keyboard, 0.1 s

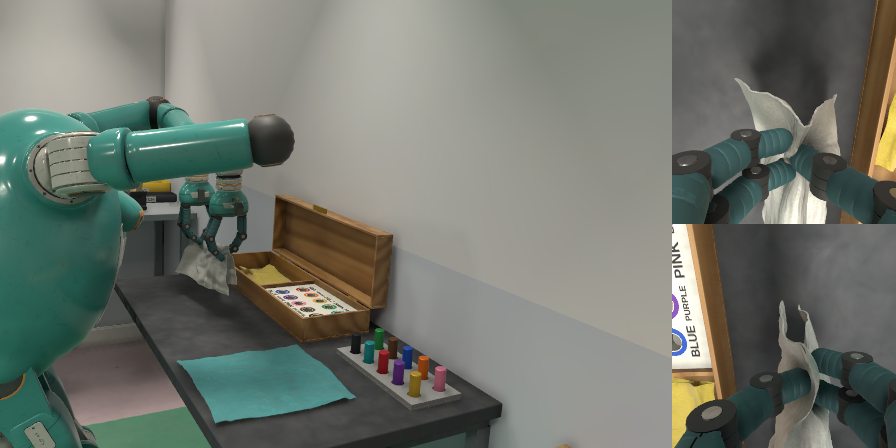R -224 354 1376, 4 100 2, -87 4 -49, 0, tips 0 9 140, 12 24 146, -12 23 146. L -328 358 1511, 3 100 2, 88 -4 48, 0, tips 0 12 143, 12 -3 142, -12 1 145. Base. Camera 508, 1 19 98, 100 -6 0

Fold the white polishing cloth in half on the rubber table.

R> a3 f2 w9 L> a3 f2 w10
